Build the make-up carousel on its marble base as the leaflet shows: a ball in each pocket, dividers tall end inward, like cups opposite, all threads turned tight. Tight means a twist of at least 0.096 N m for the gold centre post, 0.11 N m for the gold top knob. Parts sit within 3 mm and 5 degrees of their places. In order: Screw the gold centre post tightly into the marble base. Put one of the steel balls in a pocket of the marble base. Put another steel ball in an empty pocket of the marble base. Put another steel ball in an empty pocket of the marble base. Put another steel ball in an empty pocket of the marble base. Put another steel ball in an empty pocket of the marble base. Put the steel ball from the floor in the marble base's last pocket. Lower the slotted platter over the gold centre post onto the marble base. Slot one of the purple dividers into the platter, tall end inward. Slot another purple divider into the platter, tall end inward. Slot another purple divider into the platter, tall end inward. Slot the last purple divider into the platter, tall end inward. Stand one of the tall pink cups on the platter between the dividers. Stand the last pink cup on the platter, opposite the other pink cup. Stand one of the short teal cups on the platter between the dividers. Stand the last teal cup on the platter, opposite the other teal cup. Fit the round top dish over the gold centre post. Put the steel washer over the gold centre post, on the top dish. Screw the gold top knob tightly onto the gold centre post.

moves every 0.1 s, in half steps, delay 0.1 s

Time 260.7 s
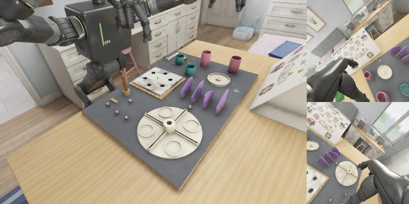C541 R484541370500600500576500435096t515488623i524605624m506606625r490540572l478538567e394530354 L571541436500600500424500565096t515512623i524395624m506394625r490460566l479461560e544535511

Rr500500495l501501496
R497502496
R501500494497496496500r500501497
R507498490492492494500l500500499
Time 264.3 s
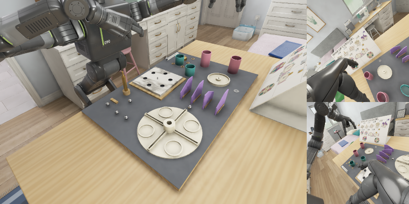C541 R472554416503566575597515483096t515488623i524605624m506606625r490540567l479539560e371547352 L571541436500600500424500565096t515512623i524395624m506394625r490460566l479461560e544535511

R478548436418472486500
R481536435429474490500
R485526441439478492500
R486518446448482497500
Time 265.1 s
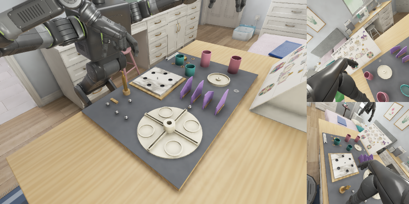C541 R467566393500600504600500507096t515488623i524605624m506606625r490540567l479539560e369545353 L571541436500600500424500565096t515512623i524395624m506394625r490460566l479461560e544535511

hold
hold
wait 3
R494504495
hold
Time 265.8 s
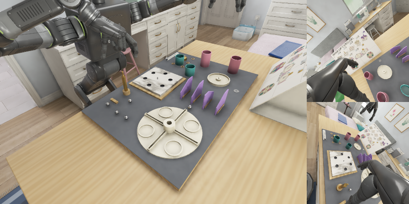C541 R467566392500600500600500508096t515488623i524605624m506606625r490540567l479539560e369544353 L571541436500600500424500565096t515512623i524395624m506394625r490460566l479461560e544535511

hold
hold
R497504496t500502501i500495501m500498500 L487506503500504500500t500498501i500505501m500502500
R497508496t500507501i500489501m500492500 L478514509500508500500t500493501i500511501m500508500
R496510496t500511501i500486501m500488500 L462530517500518500500t500489501i500514501m500512500
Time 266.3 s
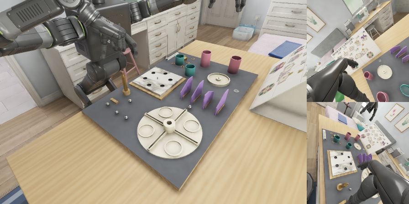C541 R466567392500600500600500508096t515488623i524604625m506606625r490540567l479539560e368545353 L571541436500600500424500565096t515512623i524396625m506394625r490460566l479461560e544535511

R496508496t500512501i500488500m500488500 L450546524500528500500t500488501i500512500m500512500
R496508496t500513500i500489500m500488500 L440560531500540500500t500487500i500511500m500512500
R497510496t500512500i500489500m500488500 L435566532500546500500t500488500i500511500m500512500
R497514496t500512500i500489500m500488500 L432568533502552501500t500488500i500511500m500512500
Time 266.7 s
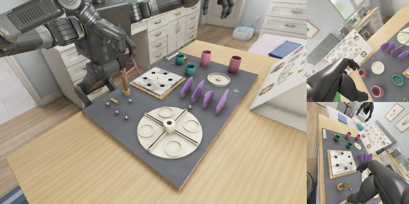C541 R466568392500600500600500508077t515500624i524590626m506594625r490540567l479539560e368545353 L564548440501600500434501575077t515500624i524410626m506406625r490460566l479461560e546542520

R496516496t500512500i500489500m500488500 L430570532502556501500t500488500i500511500m500512500
R496520496t500511500i500495500m500488500 L431568531502560501500t500489500i500512500m500512500
R496520496t500509500i500495500m500495500 L433568532501562503500t500490500i500505500m500511500
R497522496t500502500i500497500m500495500 L433568532501562503500t500492500i500505500m500505500e471544604
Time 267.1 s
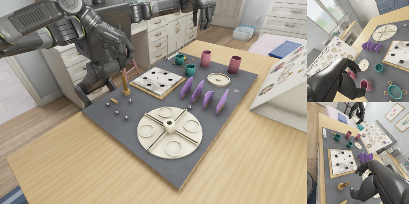C541 R466570392500600500600500508048t515514625i524576626m506579625r490540567l479539560e367546353 L551561447501600500464500593048t515486625i524424626m506421625r490460566l479461560e545552532

R498522495t500502500 L433570532499562502500t500497500m500504500
R497520496t500506499i500496499m500495499r500500499l500500499 L433570532499560502500t500497500
R496516496t500501500i500499500m500499500 L434568530501560503500t500494499i500504499m500505499r500500499l500500499
R496514494t500501500 L434570530502560501500t500498500i500500499m500501500r500500499l501500500
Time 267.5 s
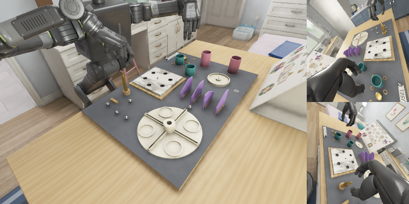C541 R466575392500600500600500508036t515521624i524572625m506572625r490540566l479539560e367548353 L537576455501600499510501600032t515477625i524431626m506430625r490460566l479461560e543559543

R498512495t500498500 L432570529502556501500i500499500r500499500l501500500
R498510495i500501500 L434570530502552501500r500500501
R497510496l500500501 L437570529501548503500
R496510496 L446566524501538503500t500501500
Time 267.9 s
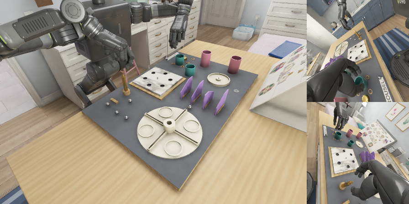C541 R466577392500600500600500508035t515521624i524572626m506572625r490540566l478539559e366549353 L524589462501600500547500588029t515475624i524430625m506431625r490460566l479461559e540564549

R497510496 L455558518501528503500
L471546510502518501500r500500499
R498504495 L483534503
L492518498
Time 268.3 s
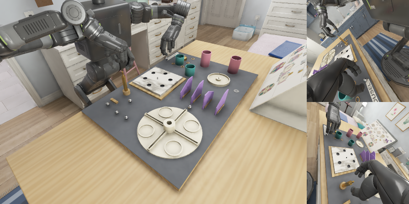C541 R466578392500600500600500508036t515521624i524572625m506572625r490540566l478539560e366549353 L516600467500600499564500577030t515476624i524430625m506431625r490460567l479461560e538568552

hold
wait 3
L496502494
R499502493 L495504491
hold
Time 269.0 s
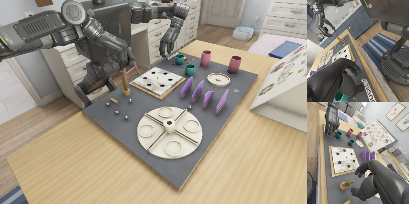C541 R466578392500600500600500508036t515521624i524572625m506572625r490540566l478539560e366549353 L515602467500600500565500576030t515476624i524430625m506431625r490460566l479461560e538568553

hold
hold
R498516495t500502500i500497500m500498500
R498530495t500504500i500495500m500495500
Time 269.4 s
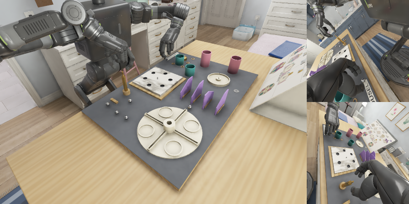C541 R466578391500600500600500508036t515521624i524572625m506572625r490540566l478539560e366549353 L515603467500600500565500576030t515476624i524430625m506431625r490460566l479461560e538568552

R496548494t500504500i500495500e554482486
R499556493t500504500i500495500m500495500
R498552495t500503500i500495500m500495500
R498538495t500503500i500495500m500495500
